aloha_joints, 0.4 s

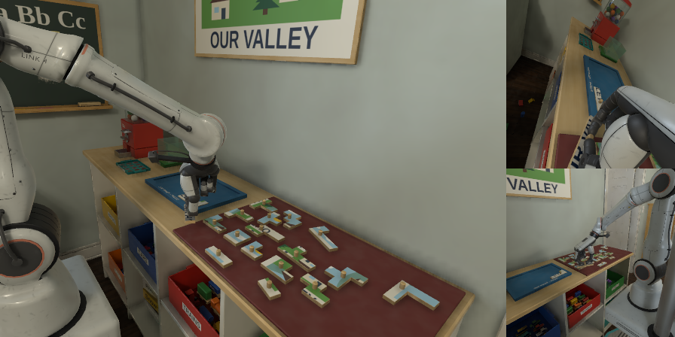R joints 11 -8 129 24 68 -117, 447 58 60, -2 -1 -100, 43 90 -1, 0, tips 24 50 154, 26 78 156, 9 63 89, -14 59 80, -31 59 72. Torso joints 355. Base. Camera 50 -639 479, 63 70 -33, 75 -65 5
[0.198, -0.144, 2.257, 0.424, 1.184, -2.046, 0.00, 0.024, 0.050, 0.154, 0.026, 0.078, 0.156, 0.009, 0.063, 0.089, -0.014, 0.059, 0.080, -0.031, 0.059, 0.072, 0.355, 0.000, 0.000, 0.000]

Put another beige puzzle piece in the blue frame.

[0.012, -0.283, 2.384, 0.506, 0.762, -1.391, 0.00, 0.025, 0.055, 0.152, 0.027, 0.073, 0.154, 0.009, 0.063, 0.089, -0.015, 0.061, 0.079, -0.031, 0.060, 0.073, 0.355, 0.000, 0.000, 0.000]
